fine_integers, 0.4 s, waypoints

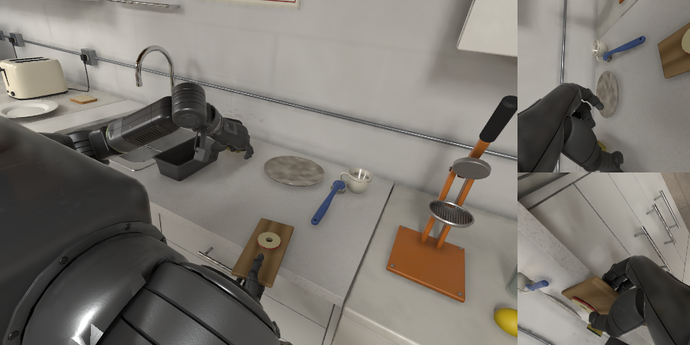R 398 -78 6, 96 21 21, 22 -4 -97, 36, tips 15 21 124, 21 72 125, 4 72 125, -12 73 121, -28 75 110. L 523 107 190, 40 39 -83, -71 71 0, 48, tips 15 -4 123, 15 -90 125, 6 -43 74, -10 -40 66, -22 -39 60. Camera -62 -307 552, 76 42 -49, 52 -85 7
39784,-7816,649,-11786,8712,-11982,3647,1526,2072,12438,2098,7227,12518,409,7211,12513,-1235,7341,12139,-2779,7504,10954,52339,10676,18953,-9828,23793,2977,4822,1529,-351,12339,1511,-8995,12454,620,-4350,7438,-989,-4015,6601,-2159,-3926,5976

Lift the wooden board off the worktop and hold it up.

39783,-7816,649,-11781,8716,-11980,2622,1526,2572,12438,2098,6828,12518,409,6711,12513,-1235,6841,12139,-2779,7104,10954,52051,9689,18611,-9974,24163,2830,4851,1531,-330,12336,1517,-9007,12431,619,-4422,7449,-1017,-4021,6659,-2156,-3933,5968
